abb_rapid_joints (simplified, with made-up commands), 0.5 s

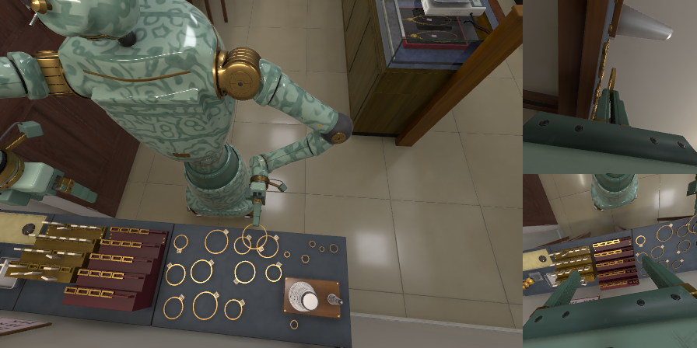R joints 135 34 -99 110 -93 111 -143, 392 -124 1182, 0 0 -100, 0 100 0, 110. L joints 27 64 -94 122 -46 -97 61, 371 273 879, 100 -4 -1, 1 0 100, 5. Torso joints 327. Base. Camera 533 326 1650, -40 -5 -92, -4 100 -4
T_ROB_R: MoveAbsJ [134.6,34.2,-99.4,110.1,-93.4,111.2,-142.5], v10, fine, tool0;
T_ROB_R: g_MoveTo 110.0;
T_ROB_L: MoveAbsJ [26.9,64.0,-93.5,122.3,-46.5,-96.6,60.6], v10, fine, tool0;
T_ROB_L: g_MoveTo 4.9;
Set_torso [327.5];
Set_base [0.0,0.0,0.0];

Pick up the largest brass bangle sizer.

T_ROB_R: MoveAbsJ [134.5,34.1,-99.5,110.0,-93.4,111.2,-142.6], v50, fine, tool0;
T_ROB_L: MoveAbsJ [26.9,64.0,-93.5,122.2,-46.5,-96.6,60.7], v40, fine, tool0;
T_ROB_L: g_MoveTo 2.1;
Set_base [-3.3,22.8,-0.4];
